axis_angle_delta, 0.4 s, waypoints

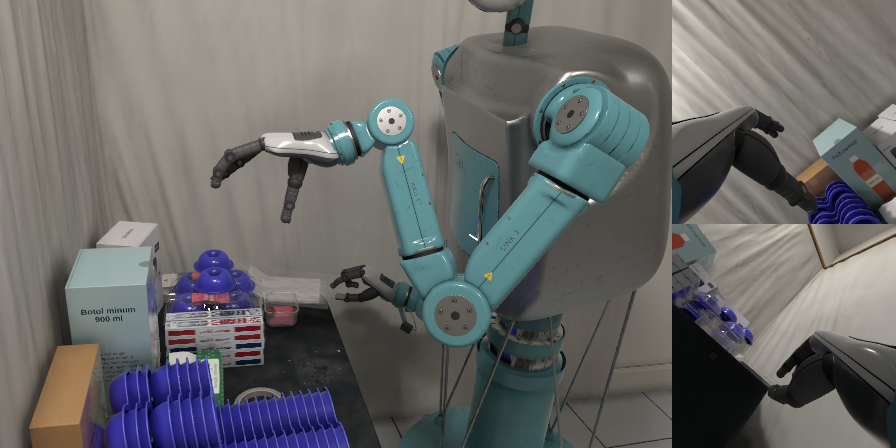R 303 -342 16, 85 -33 -41, 38 -15 91, 7, tips 15 30 124, 15 61 126, 6 44 74. L 540 94 426, 53 0 -85, -85 0 -53, 96, tips 15 12 123, 21 -106 124, 4 -106 125. Camera 610 962 755, -20 -90 -39, -98 20 5

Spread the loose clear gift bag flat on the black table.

right position: 0.2 0.0 0.4; rotation: -0.10 -0.85 -0.51 2.0; gripper: 0.4; thumb: 0.0 0.3 0.0; index: 0.0 0.0 0.0; middle: 0.0 0.0 0.1
left position: 0.0 0.0 0.0
